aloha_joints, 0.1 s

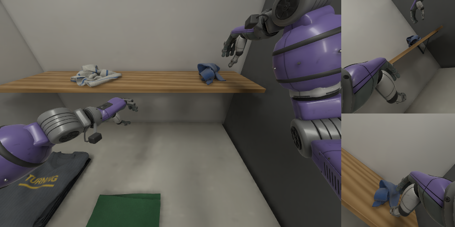R joints 82 31 -21 94 39 -92 18, 585 -226 1378, 43 5 -90, 89 10 44, 46, tips 15 16 125, 21 77 126, 4 77 125, -13 77 121. L joints 43 65 -36 127 38 -36 37, 487 164 1172, 53 -28 -80, -70 38 -61, 46, tips 15 -16 124, 21 -77 125, 4 -77 126, -13 -78 122. Torso joints 538. Base. Head 0 34. Camera 97 -1 1451, 82 0 -57, 0 -100 0
[0.749, 1.138, -0.623, 2.213, 0.668, -0.627, 0.642, 0.48, 0.015, -0.016, 0.124, 0.021, -0.077, 0.125, 0.004, -0.077, 0.126, -0.013, -0.078, 0.122, 1.436, 0.548, -0.370, 1.647, 0.675, -1.604, 0.310, 0.48, 0.015, 0.016, 0.125, 0.021, 0.077, 0.126, 0.004, 0.077, 0.125, -0.013, 0.077, 0.121, 0.538, 0.000, 0.000, 0.000, -0.001, 0.599]

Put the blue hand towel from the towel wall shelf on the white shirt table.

[0.738, 1.150, -0.614, 2.226, 0.662, -0.624, 0.654, 0.48, 0.015, -0.016, 0.124, 0.020, -0.077, 0.125, 0.004, -0.077, 0.125, -0.013, -0.078, 0.122, 1.436, 0.551, -0.367, 1.664, 0.677, -1.615, 0.317, 0.49, 0.015, 0.015, 0.125, 0.021, 0.078, 0.126, 0.004, 0.077, 0.125, -0.013, 0.077, 0.121, 0.538, 0.036, -0.006, 0.002, -0.003, 0.598]
